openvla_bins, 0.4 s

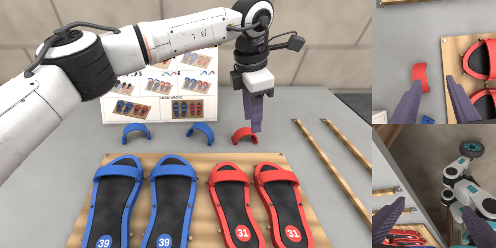R 566 313 150, -57 44 69, -37 61 -70, 103. L 183 -7 492, 26 72 64, 6 65 -76, 44. Base. Camera 437, 0 -75 -66

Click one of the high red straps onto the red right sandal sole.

128 128 128 128 128 128 206 121 113 144 128 126 126 88 128 128 128
